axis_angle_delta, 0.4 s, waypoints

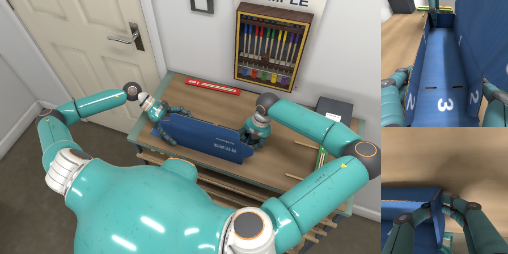R 430 -137 890, -7 13 -99, -1 -99 -13, 0, tips 0 -18 144, 12 -1 143, -12 -1 144. L 403 128 891, -7 -82 -57, -100 8 0, 108, tips 0 65 145, 12 -60 146, -12 -60 146. Base. Camera -128 -234 1855, 48 29 -83, 39 -92 -9

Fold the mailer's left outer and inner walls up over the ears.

right position: 0.0 0.0 -0.7; rotation: 0.83 -0.19 -0.52 0.1; gripper: 0.0; thumb: 0.0 2.2 -1.1; index: 0.0 -1.3 -0.7; middle: 0.0 -1.6 -0.9
left position: -0.2 4.6 1.4; rotation: 0.13 -0.04 0.99 1.9; gripper: 11.5; thumb: 0.0 0.4 0.0; index: 0.0 -0.3 0.0; middle: 0.0 -0.3 0.0
base: 0.0 0.0 0.0
